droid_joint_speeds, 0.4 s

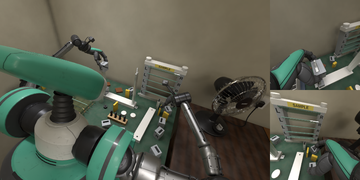R joints 128 91 -98 125 79 -62 66, 521 -301 201, 15 40 -90, 94 -34 0, 65, tips 15 6 125, 24 87 126, 6 87 126, -10 40 66, -21 39 60. L joints 89 53 -42 97 80 -80 46, 607 194 285, -1 -48 -88, -100 2 0, 46, tips 15 -14 124, 24 -74 125, 6 -74 125, -10 -43 56, -22 -42 51. Torso joints 140. Base. Camera -83 -297 721, 75 25 -62, 39 -92 10

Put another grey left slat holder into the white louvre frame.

[-0.01, 0.00, -0.01, 0.00, -0.01, 0.01, 0.00, 0.32, 0.000, 0.000, 0.000, 0.000, 0.000, 0.000, 0.000, 0.000, 0.000, 0.000, 0.000, 0.000, 0.000, 0.000, 0.000, -0.53, 0.22, -0.10, 0.23, -0.13, 0.53, -0.02, 0.68, 0.000, 0.000, 0.000, 0.000, 0.000, 0.000, 0.000, 0.000, 0.000, 0.000, 0.000, 0.000, 0.000, 0.000, 0.000, 0.002, 0.000, 0.000, 0.000]
